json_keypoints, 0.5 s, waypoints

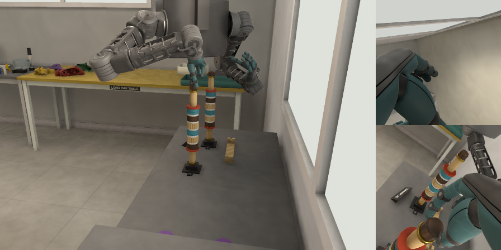R 300 -112 403, 0 0 -100, -81 59 0, 5, tips 0 33 125, 32 61 126, 7 45 70, -10 42 62. L 204 150 492, -18 -76 63, -96 -2 -29, 96, tips 15 12 123, 21 -106 124, 4 -106 125, -13 -107 122. Base. Camera 1513 -599 695, -88 33 -34, 35 94 1
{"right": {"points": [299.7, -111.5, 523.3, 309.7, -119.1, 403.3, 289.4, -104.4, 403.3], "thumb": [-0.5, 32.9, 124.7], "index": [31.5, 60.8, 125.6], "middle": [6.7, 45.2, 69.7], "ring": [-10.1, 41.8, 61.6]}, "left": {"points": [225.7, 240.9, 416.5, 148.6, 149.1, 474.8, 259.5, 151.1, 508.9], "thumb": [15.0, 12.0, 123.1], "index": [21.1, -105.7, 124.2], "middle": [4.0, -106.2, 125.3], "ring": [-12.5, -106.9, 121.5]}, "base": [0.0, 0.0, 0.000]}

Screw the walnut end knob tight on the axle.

{"right": {"points": [299.8, -111.5, 523.4, 307.8, -117.6, 403.4, 291.6, -105.9, 403.4], "thumb": [14.8, 37.7, 123.0], "index": [20.1, 54.5, 122.9], "middle": [6.7, 45.1, 68.9], "ring": [-10.1, 41.7, 60.8]}, "left": {"points": [225.8, 240.8, 416.5, 148.7, 149.1, 474.8, 259.5, 151.0, 509.0]}, "base": [0.1, 0.0, 0.000]}
